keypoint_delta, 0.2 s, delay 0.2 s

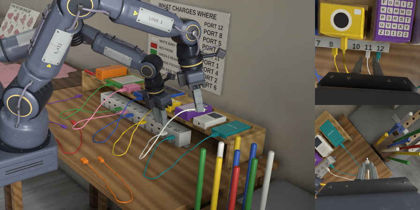R 144 433 1148, 26 97 2, 9 0 -100, 11. L 45 606 1441, 21 96 17, 64 0 -76, 28. Base. Camera 696, 2 35 94, 100 -5 0

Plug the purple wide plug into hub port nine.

R489524543495501499499501521 L447444529502500506501499504 B500500500
